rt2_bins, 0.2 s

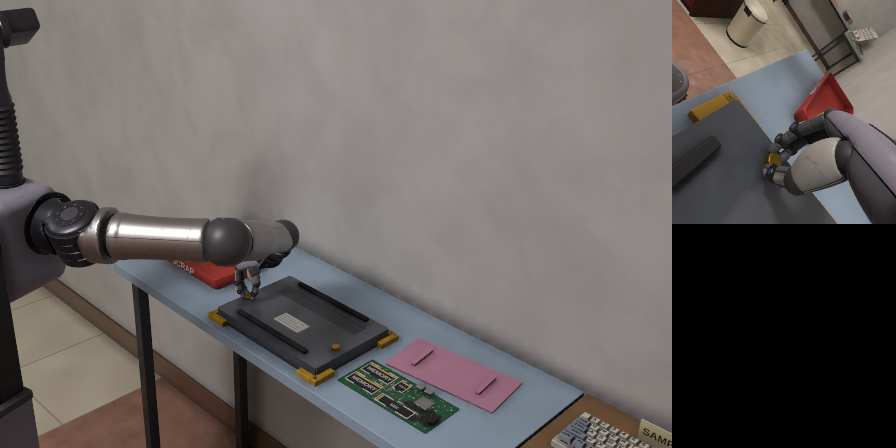R 437 -269 42, 0 0 -100, 17 99 0, 10, tips 13 28 104, 20 49 105, 5 51 105, -8 36 47. Base. Camera -874 -1254 991, 78 45 -43, 51 -86 3

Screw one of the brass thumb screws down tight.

0 128 128 129 128 128 130 255 127 122 130 128 131 129 128 131 129 128 128 128 128 128 128
